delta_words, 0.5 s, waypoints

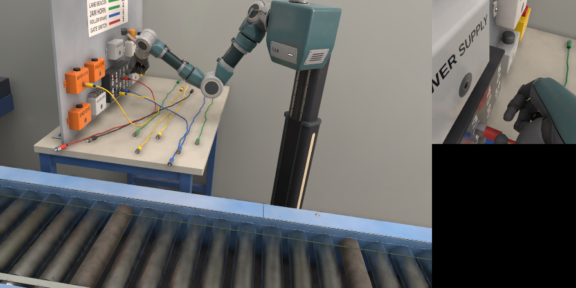R -347 495 1670, -48 87 -6, 12 14 98, 8, tips 18 30 107, 18 64 108, 6 43 75, -10 40 66, -21 39 59. Base. Camera 1486, 4 43 90, 100 -9 0

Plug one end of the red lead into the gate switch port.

R left 17 down 24 near 3 open 1t500500500i500501500m500500500r500500499l500500499 B500500500
